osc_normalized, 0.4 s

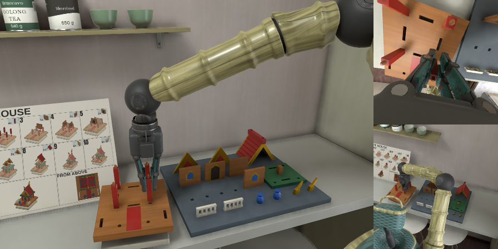R 627 232 129, 1 1 -100, -7 -100 -1, 12. Camera -17 289 535, 90 -23 -36, -25 -97 -2

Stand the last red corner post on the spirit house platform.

[-0.001, 0.002, -0.091, 0.000, 0.000, 0.000, 0.99]
